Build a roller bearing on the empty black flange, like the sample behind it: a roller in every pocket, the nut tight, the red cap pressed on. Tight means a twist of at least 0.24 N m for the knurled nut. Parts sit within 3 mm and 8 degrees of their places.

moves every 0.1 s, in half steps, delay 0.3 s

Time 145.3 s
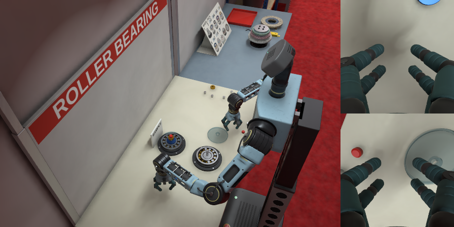C546 R573858556499600500403499476044t519470630i519529631m481530631r481470631e642789594 L472856454500600500600500510037t518527631i519473631m481474631r481526631e531792406

R582514558500490500500
R569516548499492498500
R550520535499492498500
R534522522
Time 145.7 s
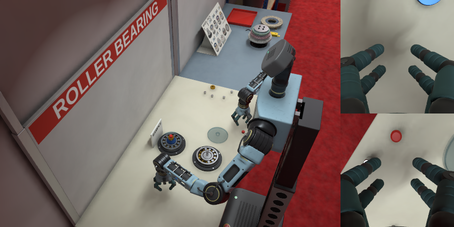C546 R590861568499600500405499470044t519470630i519529631m481530631r481470631e648766604 L472856454500600500600500510037t518527631i519473631m481474631r481526631e531792406

R520518511
hold
hold
hold
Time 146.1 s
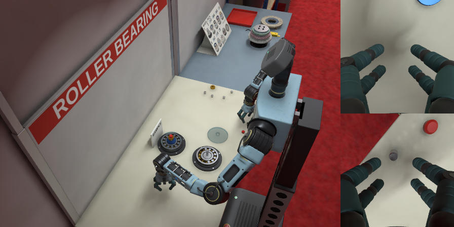C546 R601864576500600500406500465044t519470630i519529631m481530631r481470631e646755607 L472856454500600500600500510037t518527631i519473631m481474631r481526631e531792406

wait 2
R499500498
R498500496
hold
R499500498
